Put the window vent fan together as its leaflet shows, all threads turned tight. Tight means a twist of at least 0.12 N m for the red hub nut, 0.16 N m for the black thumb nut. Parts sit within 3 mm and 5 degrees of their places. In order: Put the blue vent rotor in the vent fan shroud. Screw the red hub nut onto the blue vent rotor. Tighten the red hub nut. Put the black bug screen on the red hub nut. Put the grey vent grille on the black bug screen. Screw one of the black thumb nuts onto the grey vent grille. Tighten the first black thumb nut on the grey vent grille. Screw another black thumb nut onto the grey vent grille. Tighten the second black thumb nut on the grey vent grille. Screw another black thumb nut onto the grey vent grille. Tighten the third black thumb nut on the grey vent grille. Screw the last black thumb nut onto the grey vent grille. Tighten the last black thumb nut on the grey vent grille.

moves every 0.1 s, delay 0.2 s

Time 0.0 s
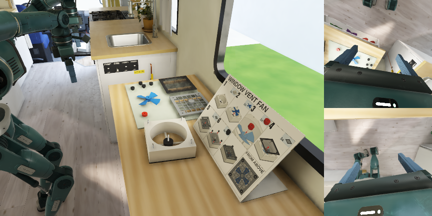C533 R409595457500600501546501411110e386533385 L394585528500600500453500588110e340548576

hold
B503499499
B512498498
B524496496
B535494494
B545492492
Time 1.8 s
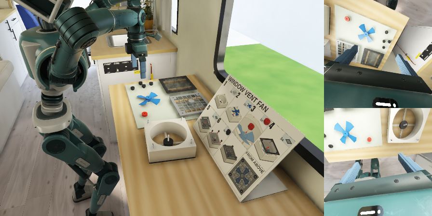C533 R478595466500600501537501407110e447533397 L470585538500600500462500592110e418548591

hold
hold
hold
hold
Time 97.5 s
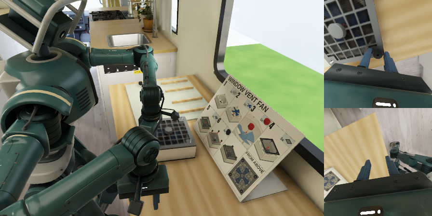C533 R490627334500600503401500485043e431582287 L492646410500600500480500402035e481586484

L500500501500440500500
L500500500500440500500
L500500500500439500500e500499500
L500500500499439500500
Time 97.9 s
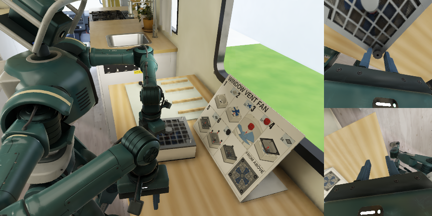C533 R490627334500600503401500485043e431582287 L492646410501600500564499423035e481586484

L500500500499439500500
L500501500500440501500e500501500
L500500500500440501500
L500500500500440500500
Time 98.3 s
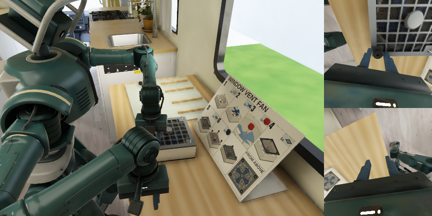C533 R490627334500600503401500485043e431582287 L492646410501600500600499503035e481586484

L499500500500439500500e500500500
L499500500500440500500
L500500500500440500500
L500500500500440500500e500500500
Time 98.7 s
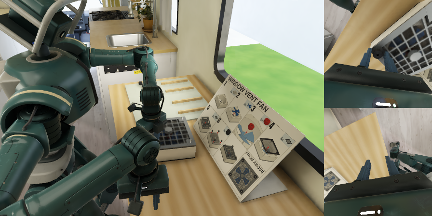C533 R490627334500600503401500485043e431582287 L492646410501600500568499573035e481587484

L500500500500439500500
L500500500499443500483
L500500500499465500500
L500500500500488500500
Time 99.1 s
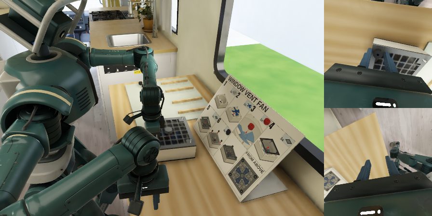C533 R490627334500600503401500485043e431582287 L492646410500600501475499597035e481587484

hold
L500500500500504500500
L500500500500525500500
L500500500500547500490e500497500
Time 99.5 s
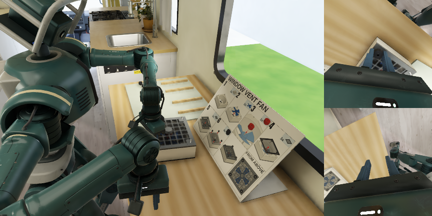C533 R490627334500600503401500485043e431582287 L492646410500600500446500584025e481588484

L500500500500558500500
L500500500501560500500
L500500500500561500500e500498501
L500500500500561500500
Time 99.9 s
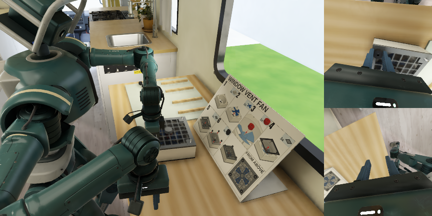C533 R490627334500600503401500485043e431582287 L492646410500600500501500600024e481587484

L500500500500560499500
L500500500500560499500e500498501
L500500500500561500500
L501500500501560500500
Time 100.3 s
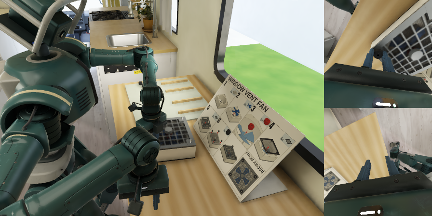C533 R490627333500600503401500485043e431582287 L492646410500600500579500562024e481587484

L501500500501560499500e500497500
L501500500500561499500
L501500500500561499500
L501500500500560499500
